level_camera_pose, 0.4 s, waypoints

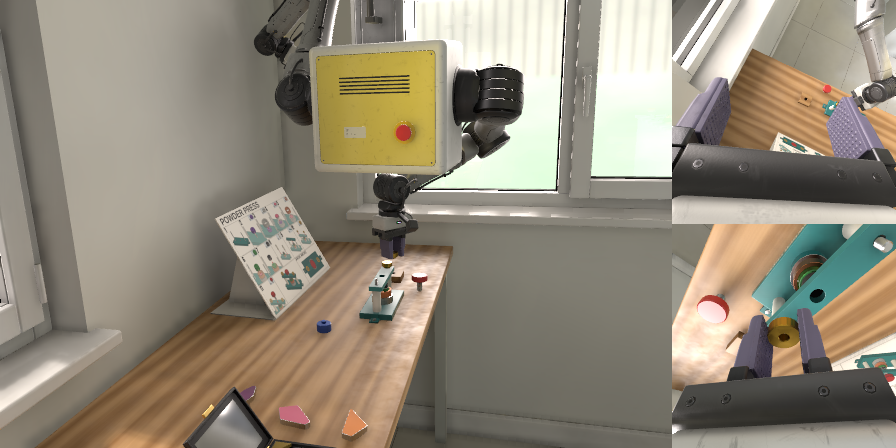R 130 475 1531, 0 100 0, -82 -1 -58, 27. L -56 5 1904, 82 57 1, 2 0 -100, 94. Base. Camera 620, -1 25 97, 100 4 0
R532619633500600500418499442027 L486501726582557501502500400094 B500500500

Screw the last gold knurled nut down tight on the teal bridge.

R525618621500600500479500402018
